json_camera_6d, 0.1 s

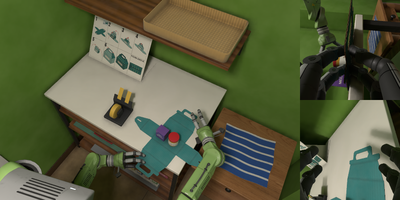R 260 108 1297, -6 -56 83, 50 70 51, 100, tips 19 -58 147, 18 58 147, -18 59 146, -18 -58 147. L -35 304 1286, 100 -4 -5, 7 60 79, 0, tips 18 3 146, 18 -8 146, -18 -8 146, -18 3 146. Base. Camera 1232, -1 -57 -82
{"right": {"position": [0.260, 0.108, 1.297], "rotation": [0.862, -0.449, -0.237, 0.504, 0.699, 0.508], "gripper": 0.100, "thumb": [0.019, -0.058, 0.147], "index": [0.018, 0.058, 0.147], "middle": [-0.018, 0.059, 0.146], "ring": [-0.018, -0.058, 0.147]}, "left": {"position": [-0.035, 0.304, 1.286], "rotation": [-0.001, 0.795, -0.606, 0.067, 0.605, 0.794], "gripper": 0.000, "thumb": [0.018, 0.003, 0.146], "index": [0.018, -0.008, 0.146], "middle": [-0.018, -0.008, 0.146], "ring": [-0.018, 0.003, 0.146]}, "base": [0.000, 0.000, 0.000]}

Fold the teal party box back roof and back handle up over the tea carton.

{"right": {"position": [0.257, 0.108, 1.326], "rotation": [0.867, -0.439, -0.236, 0.495, 0.701, 0.513], "gripper": 0.100, "thumb": [0.019, -0.057, 0.147], "index": [0.018, 0.057, 0.147], "middle": [-0.018, 0.059, 0.146], "ring": [-0.018, -0.058, 0.147]}, "left": {"position": [-0.036, 0.301, 1.283], "rotation": [-0.011, 0.744, -0.668, 0.166, 0.660, 0.732], "gripper": 0.000, "thumb": [0.018, -0.020, 0.131], "index": [0.018, 0.024, 0.125], "middle": [-0.018, 0.024, 0.125], "ring": [-0.018, -0.028, 0.124]}, "base": [0.000, 0.000, 0.000]}
